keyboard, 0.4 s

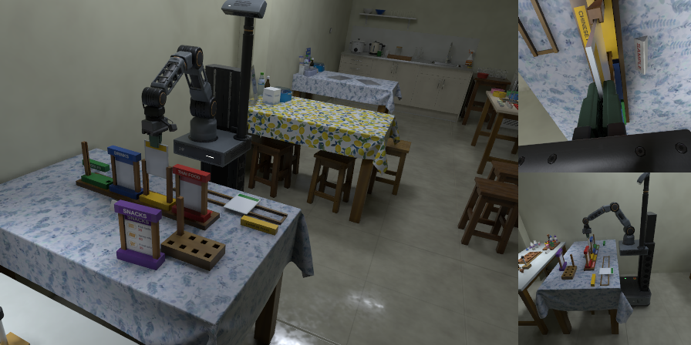R -368 546 1371, -1 100 1, -42 0 -91, 3. Base. Camera 839, 3 42 91, 100 -8 0

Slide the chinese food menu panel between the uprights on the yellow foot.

> f76 x3
